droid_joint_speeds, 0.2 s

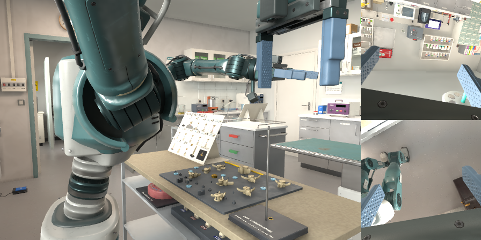R joints 29 122 2 118 -49 103 -155, 257 -384 1255, 0 0 -100, 0 -100 0, 110. L joints 113 20 -101 99 36 -17 74, 525 -141 1282, 51 -84 -17, 86 51 6, 110. Torso joints 453. Base. Camera -1 -672 1233, 31 95 -10, 95 -31 -1

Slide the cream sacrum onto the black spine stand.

[0.02, -0.02, -0.03, 0.03, -0.02, -0.01, 0.01, 0.00, 0.04, 0.27, -0.08, 0.08, -1.56, 0.82, 0.30, 0.00, 0.011, 0.000, 0.000, 0.00]
